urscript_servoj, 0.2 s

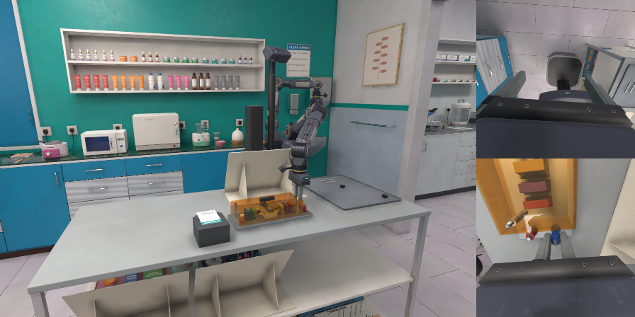R joints 101 47 -33 62 39 63 41, -183 -703 70, 1 0 -100, -7 100 0, 17. L joints -19 14 4 87 -19 87 26, 418 151 385, 0 0 -100, 0 -100 0, 110. Torso joints 574. Base. Camera -765 -1747 537, 26 94 -23, 96 -27 -1
servoj([1.7619, 0.8217, -0.5751, 1.0809, 0.6782, 1.0957, 0.7080]) # right
rq_move(216) # right
servoj([-0.3378, 0.2463, 0.0718, 1.5192, -0.3369, 1.5251, 0.4498]) # left
rq_move(0) # left
set_torso([0.574])
set_base([0.000, 0.000, 0.0000])

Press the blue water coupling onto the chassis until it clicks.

servoj([1.7622, 0.8356, -0.5706, 1.0833, 0.6833, 1.0760, 0.7045]) # right
rq_move(233) # right
servoj([-0.3377, 0.2457, 0.0716, 1.5200, -0.3375, 1.5244, 0.4498]) # left
set_base([0.000, 0.000, -0.0001])
